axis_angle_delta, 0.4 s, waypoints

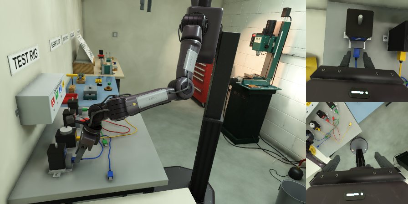R 377 25 644, 0 0 -100, 0 -100 0, 110. L 411 643 52, 36 21 -91, 50 -86 0, 38. Base. Camera -16 1174 559, 23 -90 -37, -95 -28 8

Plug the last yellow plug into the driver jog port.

right position: -0.2 -0.2 0.1; rotation: 0.61 -0.79 0.01 0.1
left position: 0.2 -8.5 2.4; rotation: 0.22 -0.54 0.82 0.8
base: 0.0 0.0 0.0
